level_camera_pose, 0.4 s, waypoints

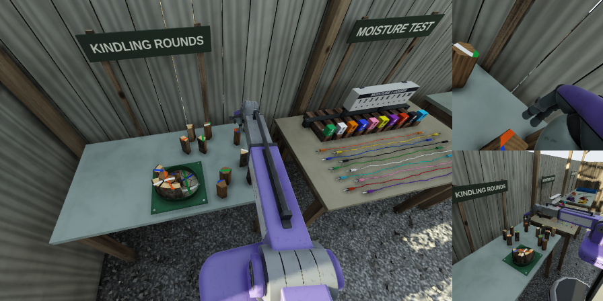R 70 720 794, 0 100 0, -23 0 97, 57, tips 15 12 122, 24 84 123, 6 83 123, -8 32 79, -18 32 70. Base. Head -12 50. Camera 874, 0 77 64, 100 0 0
R518680448500600500477500597057t500500500i500500500m500500500r500500500l500500500 B500500500 E500500

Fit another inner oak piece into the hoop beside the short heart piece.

R518688448500600500477500597046t500506500i500493500m500494500
